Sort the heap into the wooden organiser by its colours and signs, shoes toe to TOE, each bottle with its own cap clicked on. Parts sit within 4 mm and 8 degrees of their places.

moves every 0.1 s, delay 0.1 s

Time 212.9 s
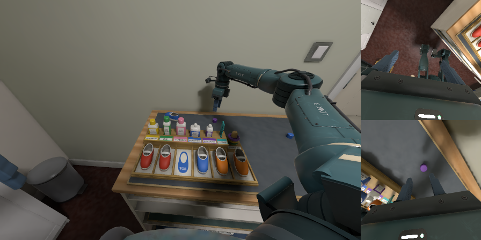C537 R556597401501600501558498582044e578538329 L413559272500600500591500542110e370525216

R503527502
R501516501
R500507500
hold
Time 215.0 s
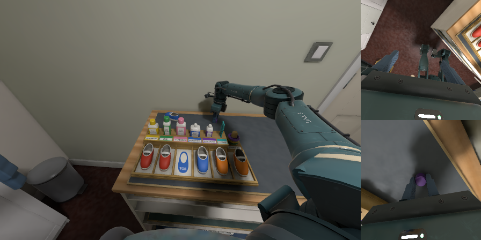C537 R557616402501600502558498582026e576546330 L413559272500600500591500542110e370525216

hold
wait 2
R500488500
R499476497
R493468485e518479492
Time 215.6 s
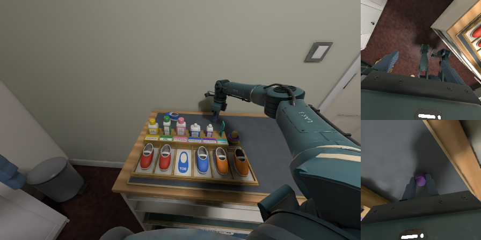C537 R557611401501600502558498582026e577544329 L413559272500600500591500542110e370525216

R487468470
R484469461
R483470459
R482470459
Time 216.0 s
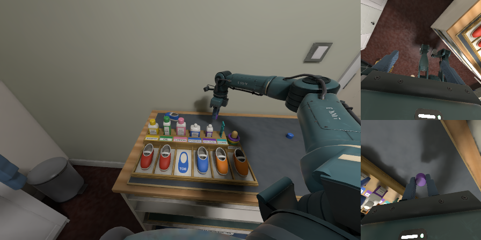C537 R551600389501600502558498582026e587537325 L413559272500600500591500542110e370525216

R481470458
R481471457
R481474457
R483484462
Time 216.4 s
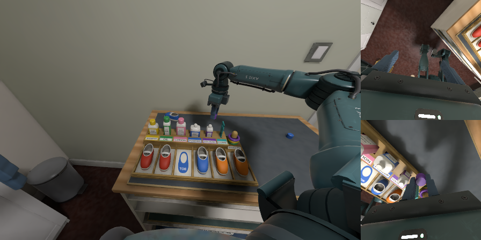C537 R543587372501600502558498582026e595533319 L413559272500600500591500542110e370525216

R486495468500500500500
R491503481
R496505491
R499504497e499498500
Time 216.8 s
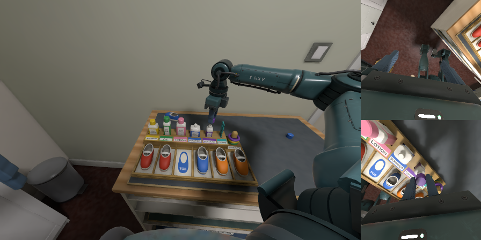C537 R537585361500600503558498582026e598533316 L413559272500600500591500542110e370525216

hold
hold
hold
R500504501
R499508502500500501500
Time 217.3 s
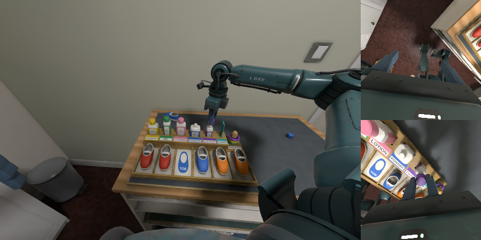C537 R537586360500600502558498582026e598532316 L413559272500600500591500542110e370525216

R500508501
R500506500
R500506500
R500506500
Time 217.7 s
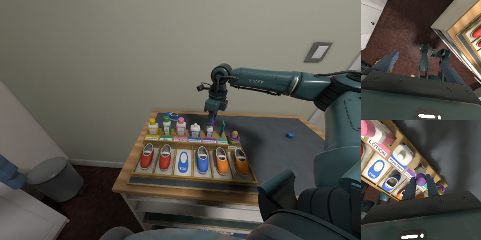C537 R537589361500600502558498582026e598533316 L413559272500600500591500542110e370525216

R500506500
R500505500
R500505500
R500505500
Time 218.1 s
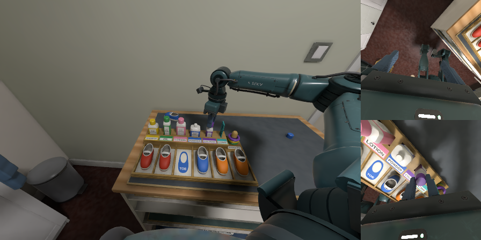C537 R537591361500600502558498582026e598534316 L413559272500600500591500542110e370525216

hold
hold
hold
R500504500
R501508499
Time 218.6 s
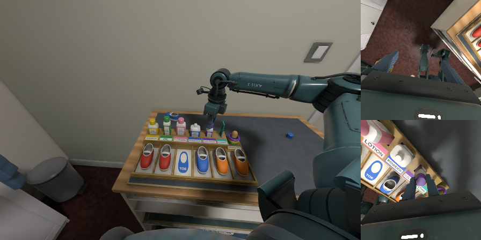C537 R537592361500600502558498582026e598534316 L413559272500600500591500542110e370525216

R501512499
R501517499
R501520499
R502522500
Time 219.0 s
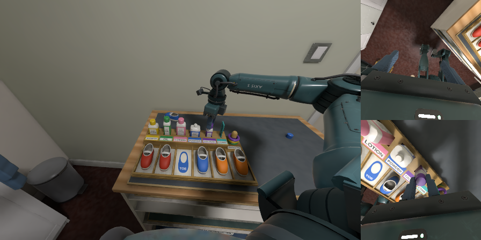C536 R537593361499600504558498582027e599535317 L413559273500600500591499542110e370525216

hold
hold
R503509499
R503501499
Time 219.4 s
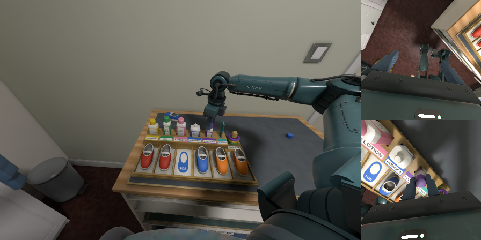C536 R537594361499600504558498582026e599535317 L413559273500600500591499542110e370525216

R502494499
R501489499
R501489500
R501494500
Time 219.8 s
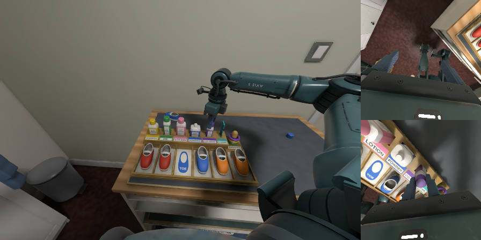C537 R537591360499600502558499582026e599535316 L413558272500600500591500542110e370525216

hold
R501499500
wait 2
R501506501
R500511501500500499511
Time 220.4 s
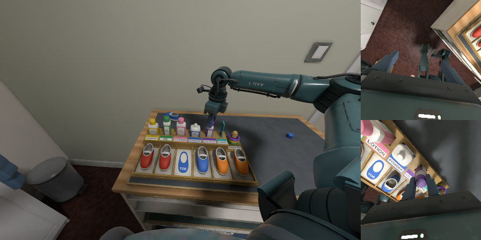C537 R537590360499600502558499582026e599534316 L413559272500600500591500542110e370525216

R500510501
hold
hold
hold
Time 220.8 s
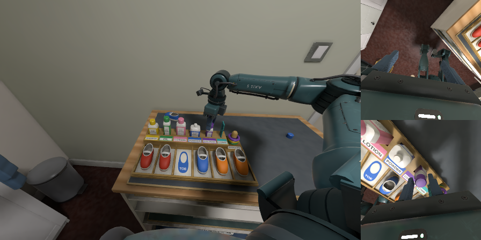C537 R537594361499600502558498582037e598535316 L413559272500600500591500542110e370525216

hold
hold
R501486500e501493498
R505472500e501490497
R520468501e512496489
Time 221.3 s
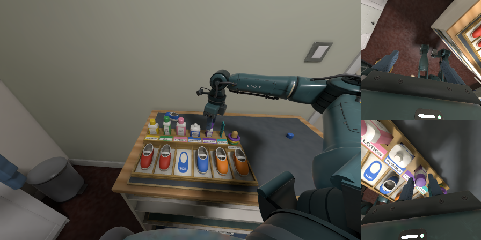C537 R537592361500600502558498582037e598534316 L413559272500600500591500542110e370525216

R538474502500500500506e520501482
R550482504e524507478
R553488504
R553494503
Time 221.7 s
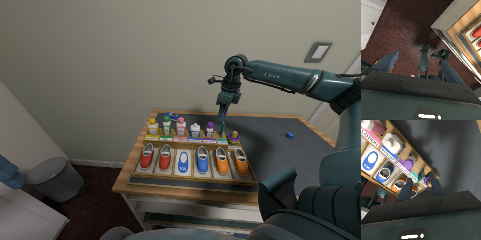C537 R551580362499600502558498582043e605534309 L413559272500600500591500542110e370525216

R554496504
R555497504
R555498504
R554500503
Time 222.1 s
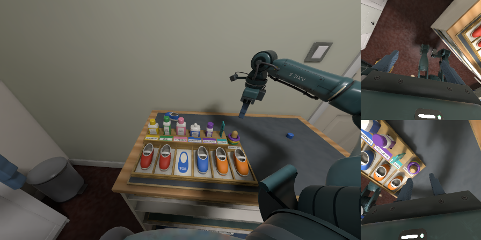C537 R574578363499600502558499582043e614540300 L413558272500600500591500542110e370525216

R554501504499500499500
R554503504
R554504504
R554505503
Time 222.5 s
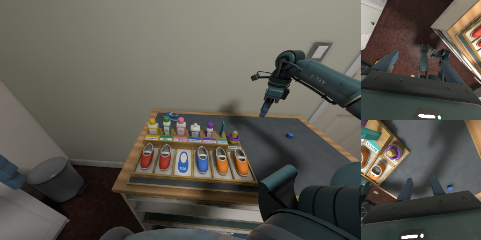C537 R597578363500600501558500582043e617544294 L413559272500600500591500542110e370525216

R554507504
R553510504
R551513504
R550519504
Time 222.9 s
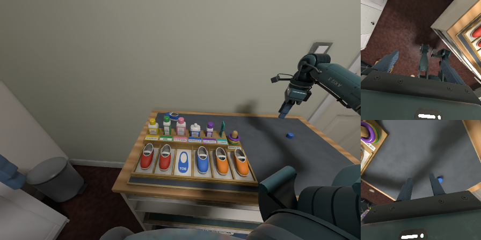C537 R620581364500600500558500582043e619545291 L413559272500600500591500542110e370525216

R548524504
R542532504
R534539504
R524540504
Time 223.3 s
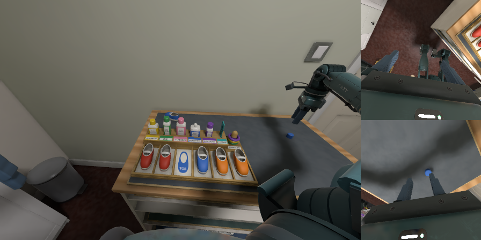C537 R641591364500600500558500582043e617545294 L413559272500600500591500542110e370525216

R515537503
R508527502
R504516500
R501507500
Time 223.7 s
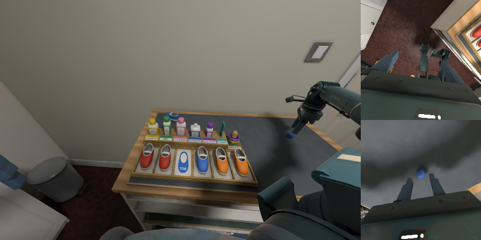C537 R649606365501600500558500582043e615545298 L413559272500600500591500542110e370525216

hold
R499500501
hold
hold
hold
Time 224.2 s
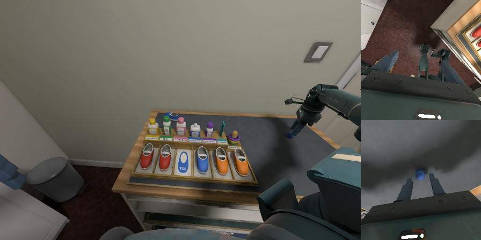C537 R649608365501600500557499582043e615545298 L413559272500600500591500542110e370525216

hold
R499500500
hold
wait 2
R500506500
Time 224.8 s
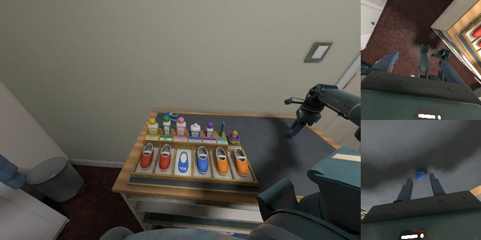C537 R648608365501600500557499582043e615545298 L413559272500600500591500542110e370525216

R500511500
R500514500
R500514500
R500512499
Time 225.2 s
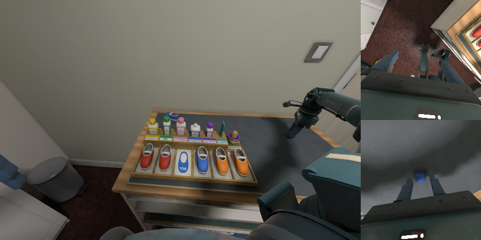C537 R649612365501600500557499582043e615546299 L413559272500600500591500542110e370525216

R500509500
R500505500
hold
hold
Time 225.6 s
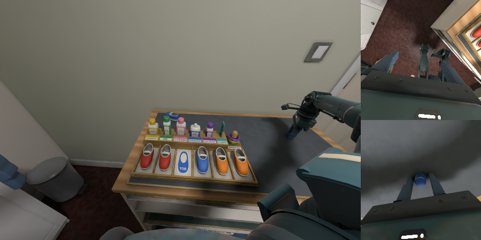C537 R648616365501600500557499582043e614547299 L413559272500600500591500542110e370525216

R500500500500500500460
R500500500500500500460
R500500500500500500461
hold
hold
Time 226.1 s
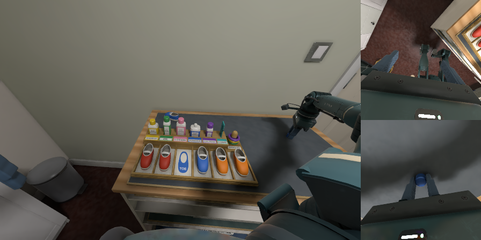C537 R649616365501600500557499582027e614547299 L413559272500600500591500542110e370525216

hold
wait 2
R500488500
R499474500
R493459500
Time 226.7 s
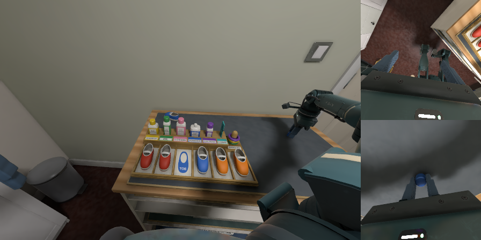C537 R648612365501600500557499582026e614546299 L413559272500600500591500542110e370525216

R487449499
R474448498
R462453497
R451461497
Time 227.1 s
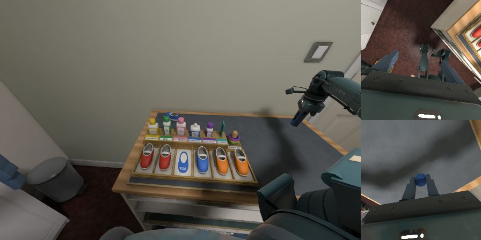C537 R640592365501600501558499582026e617545294 L413559272500600500591500542110e370525216

R444470497
R439479497
R436484497
R435488496
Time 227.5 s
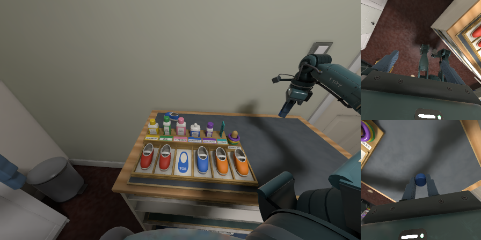C537 R617580365501600501558499582026e619545292 L413559272500600500591500542110e370525216

R434491496
R433494496
R433497497
R434499497e486490520
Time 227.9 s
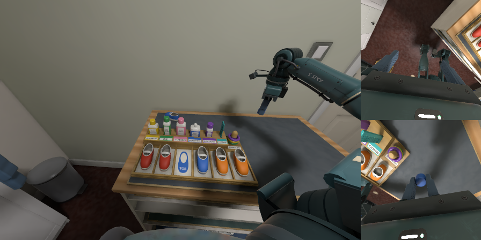C537 R589576364501600501558498582026e616543296 L413559272500600500591500542110e370525216

R434499497e483487522
R434500496e480485524
R435501496e477489526
R436503497e473488527
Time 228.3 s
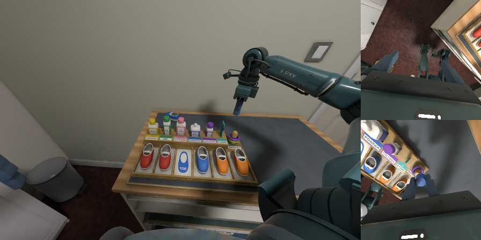C537 R561576363501600501558499582026e609538305 L413558272500600500591500542110e370525216

R436506497
R437508497
R439511496
R450515497
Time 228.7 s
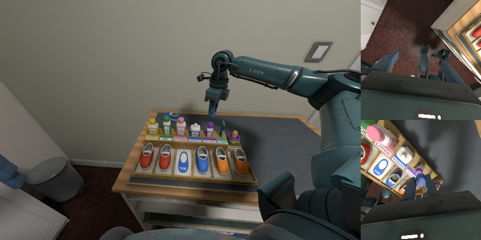C537 R534579363500600501558499582026e596533318 L413558272500600500591500542110e370525216

R464517499501500501500
R479515500
R491510500
R497505500
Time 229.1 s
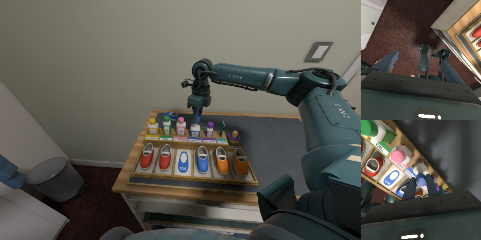C537 R520585362500600502558498582026e586533324 L413558272500600500591500542110e370525216

hold
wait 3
R501500500
hold
R501500500
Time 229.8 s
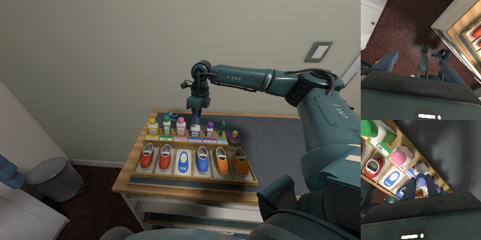C537 R520586362500600502558498582026e586534325 L413558272500600500591500542110e370525216

hold
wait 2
R500503500499500499500
R500507501499500498500
R500508501499500498500
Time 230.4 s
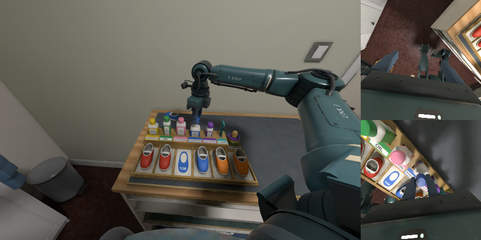C537 R520587362501600502558498582026e585534325 L413558272500600500591500542110e370525216

R500507501
R500505500
R500505500
R500505500
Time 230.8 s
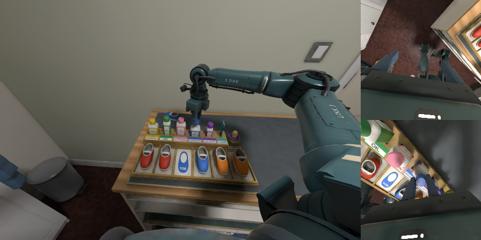C537 R520589363502600501558498582026e584535325 L413558272500600500591500542110e370525216

R500506500
R500506500
R501505500
hold
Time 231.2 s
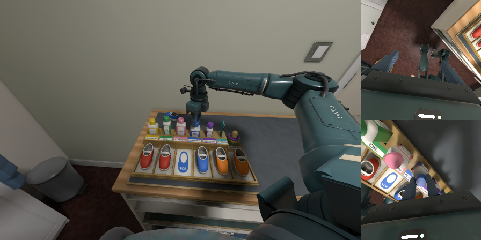C537 R520592363502600501558498582026e585536326 L413558272500600500591500542110e370525216

hold
hold
R500504500
R501508500
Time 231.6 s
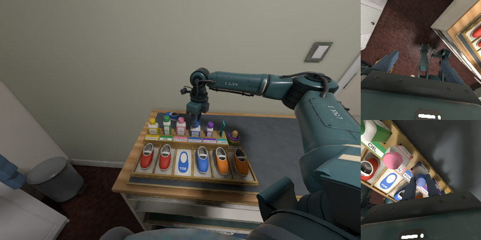C537 R520592363502600501558498582026e585536325 L413558272500600500591500542110e370525216

R501512499
R501517499
R501520500
R502522500
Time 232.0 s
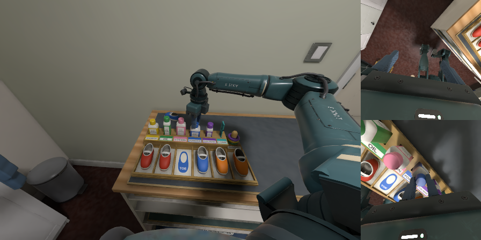C536 R520593363501600503558497582026e585537326 L413559273500600500591499542110e370525216

R502521499
hold
R502509499
R502501499
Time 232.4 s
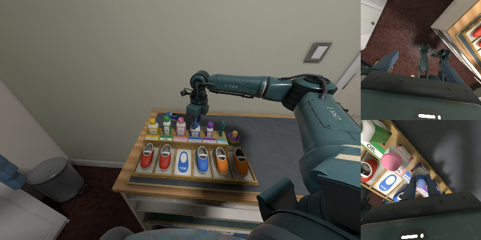C536 R520594363501600502558498582026e585537326 L413559273500600500591499542110e370525216

R502495499
R502489499e500492499
R502489500
R501494500
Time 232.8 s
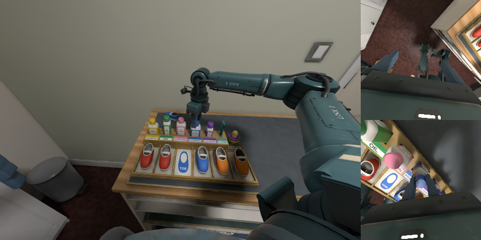C537 R520591362501600501558499582026e585536325 L413558272500600500591500542110e370525216

R501498500
hold
hold
hold
R501505500500499499500
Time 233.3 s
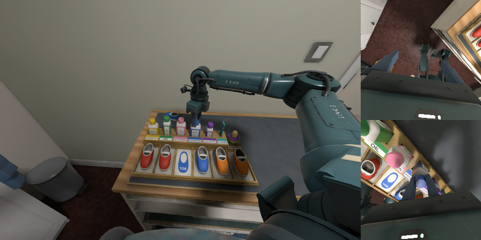C537 R520591362501600501558499582026e585535325 L413558272500600500591500542110e370525216

R501510500500498499511
R501509500
hold
hold
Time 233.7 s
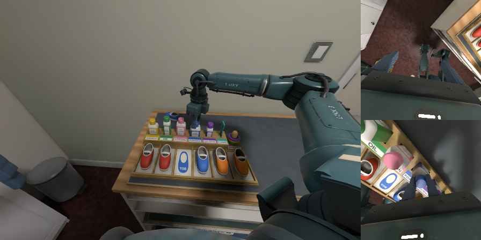C537 R520593362501600501556499583026e585536325 L413558272500600500591500542110e370525216

hold
hold
hold
hold
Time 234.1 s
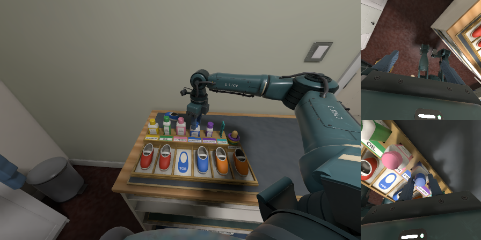C537 R520594362502600501556498583037e585536325 L413558272500600500591500542110e370525216

hold
hold
R499500500
hold
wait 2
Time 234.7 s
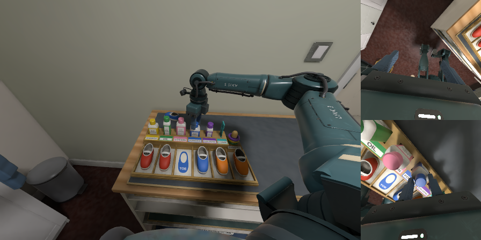C537 R520593362502600501556498583037e585536326 L413558272500600500591500542110e370525216

R500486500
R499470502501500500500
R493459510502500502500
R487458521503500505522
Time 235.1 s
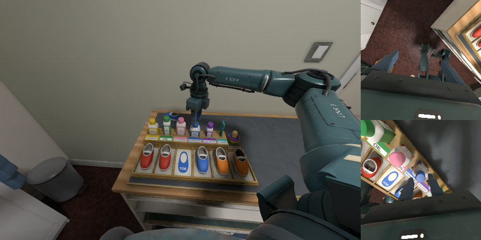C537 R519585363501600502556498583037e584534325 L413558272500600500591500542110e370525216

R479466533505499509500
R473477542507499511500
R469487547508499513500e476498509
R469495549508499513500e474500509
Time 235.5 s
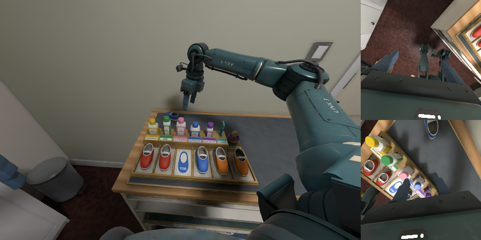C537 R510572378488599510556498583059e577530328 L413558272500600500591500542110e370525216

R469502549508500513500
R469509549509500513500
R471519546509499512500
R474528541508499511500
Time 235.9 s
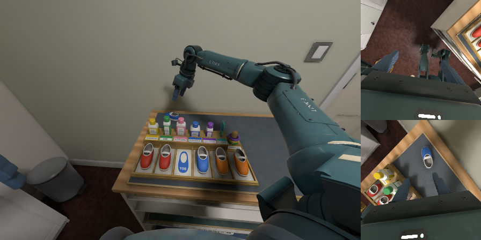C537 R498574399470593521555498583059e566532332 L413558272500600500591500542110e370525216

R480539533506500509500
R485546525505500507500
R491547515503500504500
R495542508502500502500
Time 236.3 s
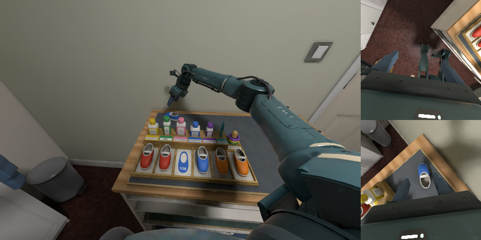C537 R490590411460587528554498584059e556542334 L413558272500600500591500542110e370525216

R498530504
R499518502
hold
R500503500
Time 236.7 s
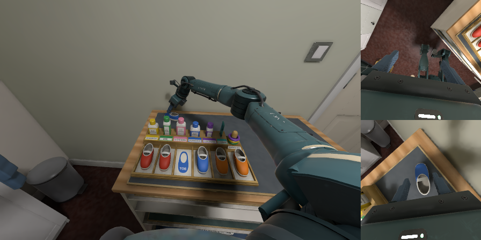C537 R489601413459587529554498584059e553549335 L413558272500600500591500542110e370525216

hold
hold
R500507501500501500500
R500514501
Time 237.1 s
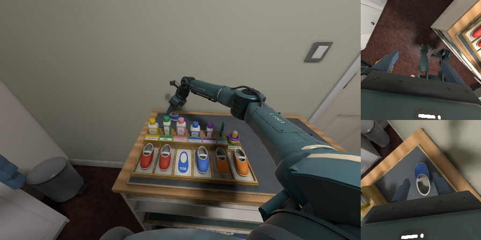C537 R489602413459587529554497584059e553549335 L413558272500600500591500542110e370525216

R500518500500501500500
R500517500
R500516500
R500513500
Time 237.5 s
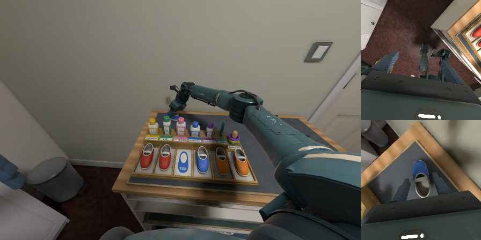C537 R490610413460587529555497583059e552553334 L413558272500600500591500542110e370525216

hold
R500502500
hold
R500500500500500500493
hold
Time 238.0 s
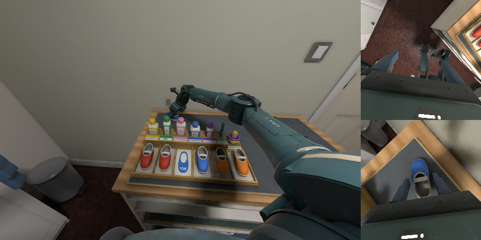C537 R489612413460587529555497583059e552554334 L413558272500600500591500542110e370525216

hold
R500500500500501500493
hold
R500500500500500500493
